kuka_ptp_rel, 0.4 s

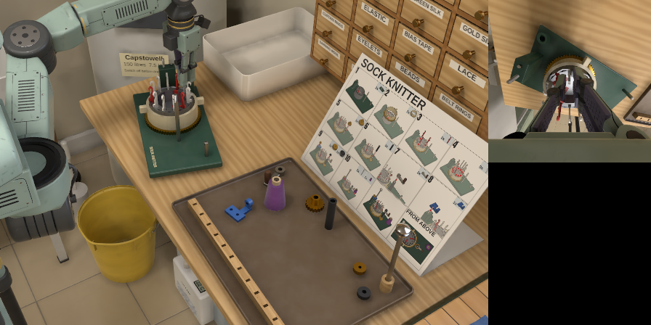R joints -81 108 89 78 73 95 -14, 671 382 131, 0 0 -100, 28 -96 0, 12. Torso joints 608. Base. Camera 195 -811 1016, 35 64 -68, 88 -47 2

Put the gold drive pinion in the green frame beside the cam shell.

PTP_REL {A1 2.46, A2 3.79, A3 -3.15, A4 -3.76, A5 -2.77, A6 5.57, A7 7.28}
